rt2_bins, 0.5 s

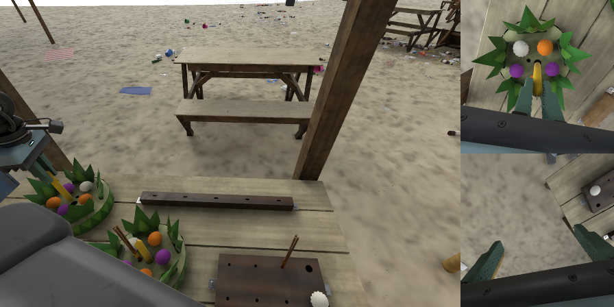R 325 -327 336, 0 0 -100, 0 100 0, 110. L 294 609 174, 1 1 -100, -84 -54 -1, 14. Base. Head 23 42. Camera 153 32 569, 68 29 -67, 39 -92 0

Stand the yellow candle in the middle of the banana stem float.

0 128 128 128 128 128 128 0 127 129 120 126 127 128 229 128 128 128 128 128
